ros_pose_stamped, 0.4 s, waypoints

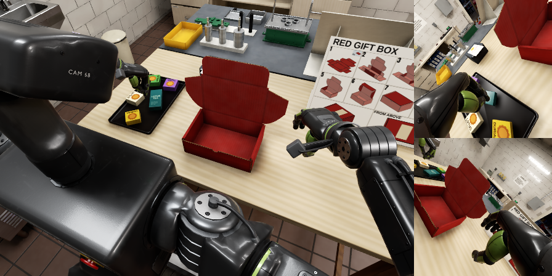R 370 -324 1065, 24 11 -97, 85 47 26, 61, tips 15 9 124, 21 85 125, 4 85 125, -13 85 121, -28 87 109. L 461 248 972, 0 0 -100, -92 39 0, 0, tips 13 -51 121, 22 -46 124, 4 -51 125, -13 -51 122, -28 -53 109. Base. Camera -70 -291 1549, 56 30 -77, 42 -91 -5
right_pose: {position: {x: 0.3703, y: -0.3244, z: 1.0649}, orientation: {x: 0.505, y: 0.853, z: 0.108, w: 0.074}}
right_gripper: {position: 0.0605}
right_thumb: {thumb_x: 0.0148, thumb_y: 0.0091, thumb_z: 0.1238}
right_index: {index_x: 0.0209, index_y: 0.0847, index_z: 0.1255}
right_middle: {middle_x: 0.0044, middle_y: 0.0845, middle_z: 0.1254}
right_ring: {ring_x: -0.0127, ring_y: 0.0847, ring_z: 0.1214}
right_little: {little_x: -0.0279, little_y: 0.0867, little_z: 0.1095}
left_pose: {position: {x: 0.4613, y: 0.2480, z: 0.9719}, orientation: {x: 0.551, y: -0.834, z: 0.002, w: 0.001}}
left_gripper: {position: 0.0000}
left_thumb: {thumb_x: 0.0132, thumb_y: -0.0507, thumb_z: 0.1208}
left_index: {index_x: 0.0215, index_y: -0.0462, index_z: 0.1239}
left_middle: {middle_x: 0.0037, middle_y: -0.0509, middle_z: 0.1250}
left_ring: {ring_x: -0.0127, ring_y: -0.0508, ring_z: 0.1217}
left_little: {little_x: -0.0275, little_y: -0.0528, little_z: 0.1090}
base: {forward: 0.0000, left: 0.0000, turn_left: 0.000}

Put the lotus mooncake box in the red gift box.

right_pose: {position: {x: 0.3705, y: -0.3239, z: 1.0646}, orientation: {x: 0.505, y: 0.853, z: 0.108, w: 0.074}}
right_thumb: {thumb_x: 0.0149, thumb_y: 0.0092, thumb_z: 0.1239}
right_index: {index_x: 0.0210, index_y: 0.0845, index_z: 0.1255}
right_middle: {middle_x: 0.0041, middle_y: 0.0852, middle_z: 0.1259}
right_ring: {ring_x: -0.0127, ring_y: 0.0848, ring_z: 0.1214}
left_pose: {position: {x: 0.5119, y: 0.3625, z: 0.9605}, orientation: {x: 0.680, y: -0.734, z: -0.001, w: -0.001}}
left_thumb: {thumb_x: 0.0183, thumb_y: -0.0718, thumb_z: 0.1090}
left_index: {index_x: 0.0192, index_y: -0.0335, index_z: 0.1169}
left_middle: {middle_x: 0.0043, middle_y: -0.0424, middle_z: 0.1210}
left_ring: {ring_x: -0.0127, ring_y: -0.0510, ring_z: 0.1217}
left_little: {little_x: -0.0271, little_y: -0.0535, little_z: 0.1090}
base: {forward: 0.0002, left: 0.0000, turn_left: 0.000}
